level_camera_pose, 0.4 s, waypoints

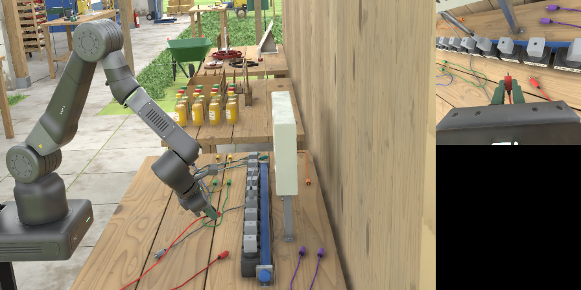R -60 672 1457, 44 78 44, 28 35 -89, 14. Base. Camera 794, -2 31 95, 100 7 0
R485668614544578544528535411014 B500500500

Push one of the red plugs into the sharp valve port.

R491663617549574545475562426000
